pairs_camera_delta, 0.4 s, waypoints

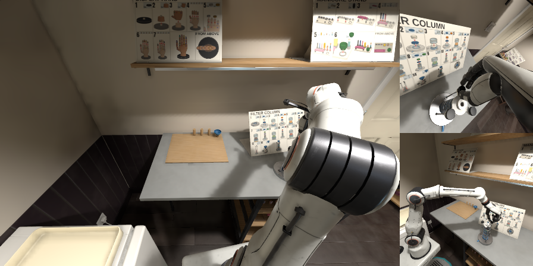R 533 27 704, 1 83 56, 77 -36 52, 15, tips 21 48 176, 34 85 178, 9 85 178, -14 57 94, -30 56 84. Base. Camera 1553, 0 -82 -57

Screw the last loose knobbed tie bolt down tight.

position x=+1 y=-1 z=-1 rotation rx=+1.2 ry=-21.1 rz=-14.3 grip=+1 thumb thumb_x=+0 thumb_y=+1 thumb_z=+0 index index_x=+0 index_y=+0 index_z=-1 middle middle_x=+0 middle_y=+0 middle_z=+0 ring ring_x=+0 ring_y=+0 ring_z=+0 little little_x=+1 little_y=+0 little_z=+0 | base forward=+1 left=+1 turn_left=+0.0
